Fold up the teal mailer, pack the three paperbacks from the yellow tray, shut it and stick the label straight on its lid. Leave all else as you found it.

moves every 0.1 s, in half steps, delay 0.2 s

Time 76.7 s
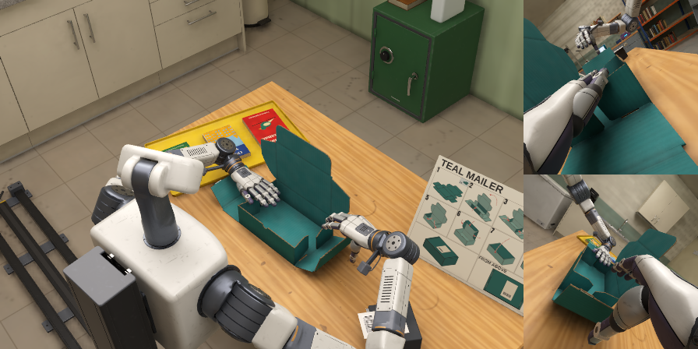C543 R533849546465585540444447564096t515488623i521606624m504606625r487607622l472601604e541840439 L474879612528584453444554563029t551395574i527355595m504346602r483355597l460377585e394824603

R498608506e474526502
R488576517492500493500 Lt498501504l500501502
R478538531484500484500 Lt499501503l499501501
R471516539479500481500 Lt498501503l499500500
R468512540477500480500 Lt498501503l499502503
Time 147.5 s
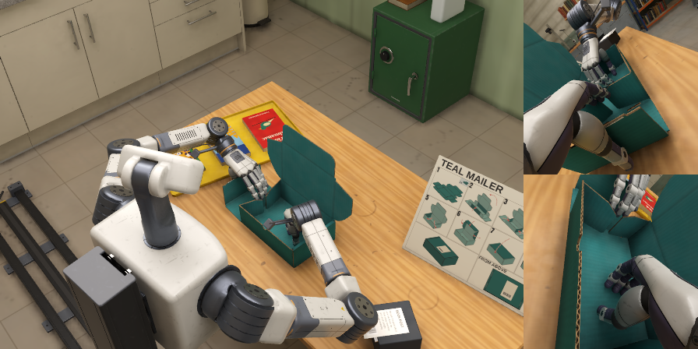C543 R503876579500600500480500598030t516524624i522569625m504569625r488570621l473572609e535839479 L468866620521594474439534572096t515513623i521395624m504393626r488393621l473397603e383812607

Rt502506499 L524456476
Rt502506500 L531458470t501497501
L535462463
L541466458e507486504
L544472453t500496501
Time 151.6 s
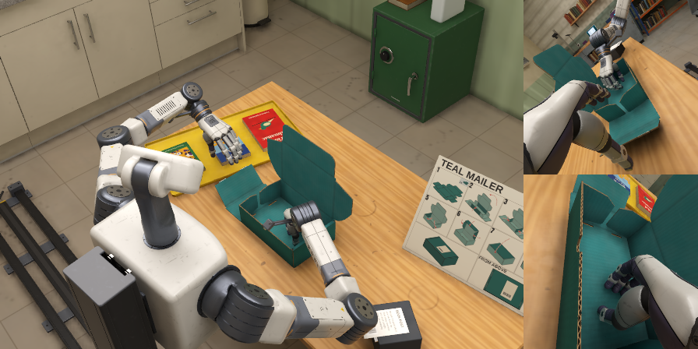C543 R503876579500600501480499598029t515524624i521568626m504569625r488570621l473572609e535839479 L450847638524593471440537571096t515512623i521394624m504393626r488393621l473397603e380804609

Rt501505500 L524582491487500489500
Ri500501500 L518588491e543536491
L517572486498500499500e525524493
L521548481502500501500
L526526472506500506500
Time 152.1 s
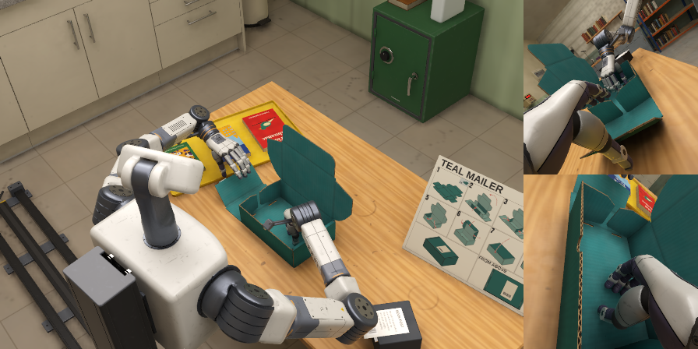C543 R503876579500600501480499598029t515525624i521569626m504569625r488570621l473572609e535839479 L457866635533585459445553564096t515512623i521394624m504393626r488393621l473397603e393816606

Rt501504500i500501500 L532516466513500512500
L536514461519500519500
L536514459523500520500
L532512464517500514500
Rt501503500 L527502475
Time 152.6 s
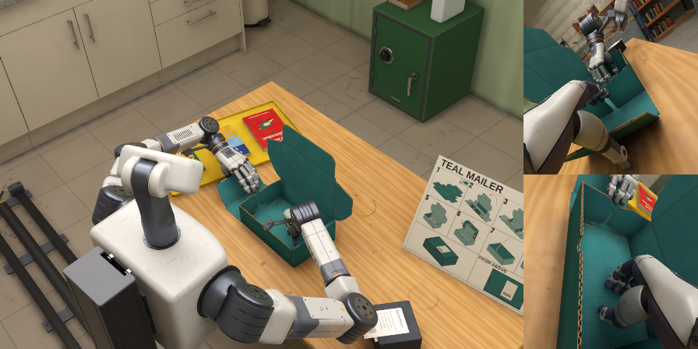C543 R503876579500600500480500598029t515525624i521569625m504569625r488570621l473572609e535839479 L463871626525591468440540569096t515512622i521394624m504393626r488393621l473397603e386815606

Ri501501500 L517490486502500501500t501500500
L511476493
Rt501502500 L511466493
L514462488t500499500e492480506
L519460485t500500499
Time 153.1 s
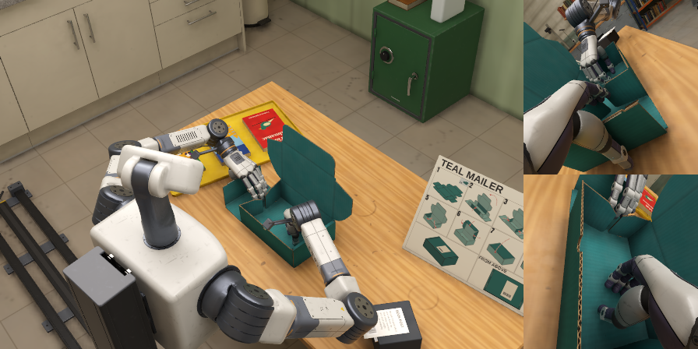C543 R503876579500600500480500598029t515525624i521570625m504569625r488570621l473572609e535839479 L468869621521594474439534572096t515513622i521394624m504393626r488393621l473397603e384814606

L521458481t499501499
L525456474t499503499
Rt501501500 L531456470
L537460463
L539466458t500499500
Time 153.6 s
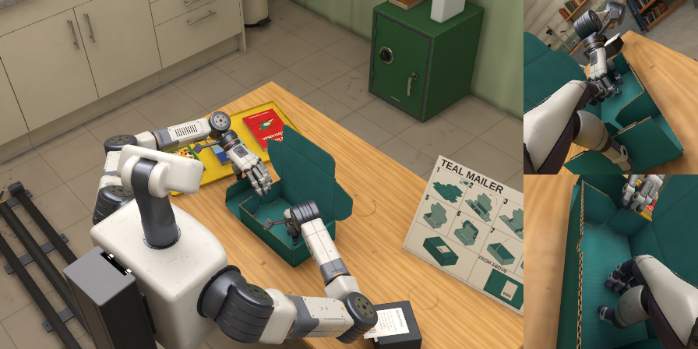C543 R503876579500600500480500598029t515525624i521569625m504569625r488570621l473572609e535839479 L473858615521594474439534572096t515516620i521394624m504393626r488393621l473397603e382809608

Ri500500501 L542472455e513488506
Rt500501501 L542478455
Ri499501501 L541490456t500497502
L535494463t500496503
L504478501
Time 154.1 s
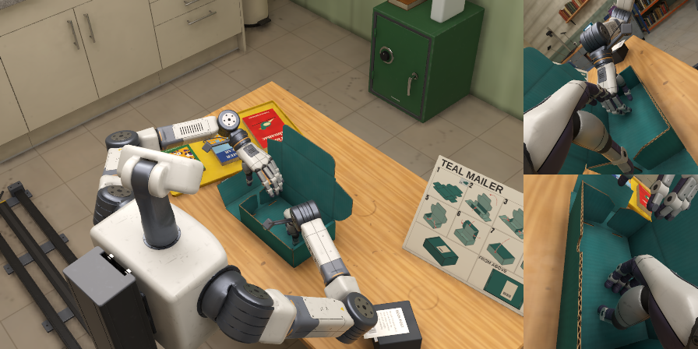C543 R503876579500600500480500598029t515525624i521569626m504569625r488570621l473572609e535839479 L482849604521594474439534572096t515516620i521394624m504393626r488393621l473397603e386808609

Ri500501500 L470458543
Rt501500500 L441464574
L430484581499500502500e468478500
L428500582501500503500
L428502582
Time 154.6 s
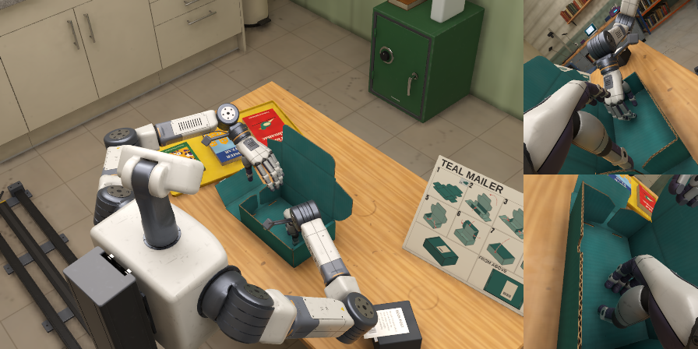C543 R502876579500600500480500598029t515525624i521569625m504569625r488570621l473572609e535839479 L477843609521594474439534572096t515512623i521394624m504393626r488393621l473397603e381804609

Rt501500500 L426506581501500503500
Ri501502500 L428506582
L434508576501500503500
L440508569e503488503
Rt501500501 L453506556501500503500
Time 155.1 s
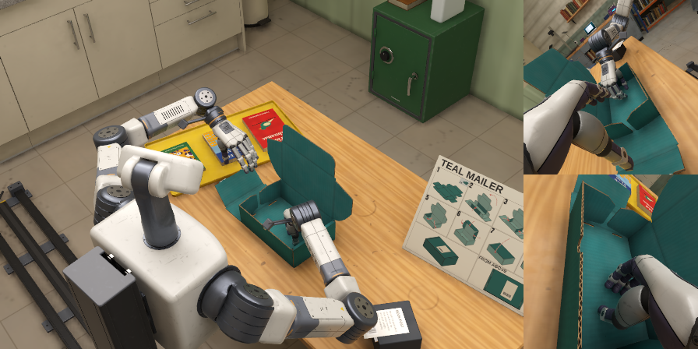C543 R502876579500600500480500598029t515525624i521569625m504569625r488570621l473572609e535839479 L460843627521595475438532572096t515512623i521394624m504393626r488393621l473397603e377803608

L463504543
L481504526
Rt501499501
Ri500501501
hold
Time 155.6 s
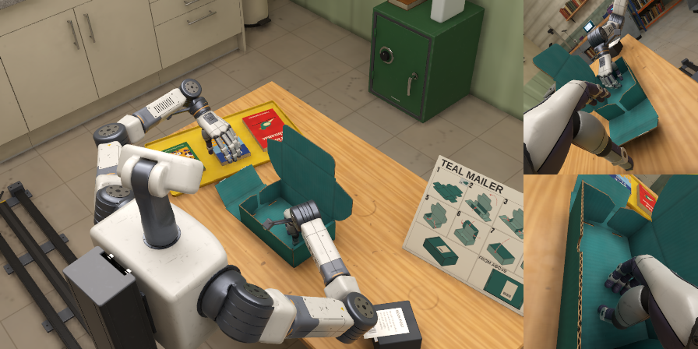C543 R503876579500600500480500598029t515525624i521569625m504569625r488570621l473572609e535839479 L448843639520595476438531572096t515512623i521394624m504393626r488393621l473397603e378801609

hold
Rt501499501 L506510502t500487502i500516502m500512500r500513500l500510505
Ri500502501 L510516501498500499500
L515524500497500497500t500486501i500514501m500511500r500512500l500510505
L519530500495500496500i500509500m500511500r500512500l500511503
Rt501498500i500503500 L521536498493500496500i500509500m500512500r500513500l500511502
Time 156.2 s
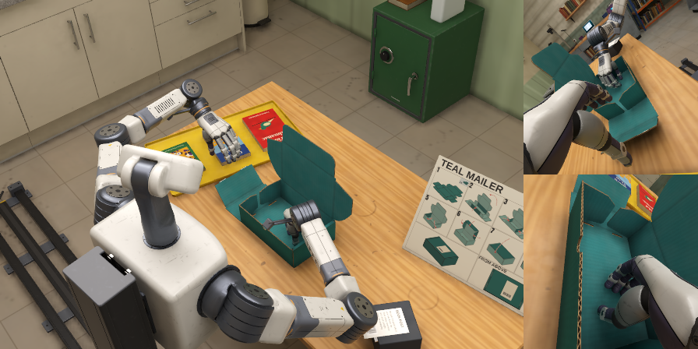C543 R503876579500600500480500598029t515525625i521569626m504569625r488570621l473572609e535839479 L449844639520595476438531572085t515504624i521407626m504402626r488403621l472404607e379802609

L524538497493500496500i500509499m500512499r500512500l500513500
L524540497493500496500t500499498i500510500m500512500r500512500l500510500
L524540497495500494500t500492499i500510500m500512500r500510500l500503500
L521540494495500496500t500490500i500505500m500505500r500505500l500504500
L519540493497500497500t500489500i500504500m500505500r500503500
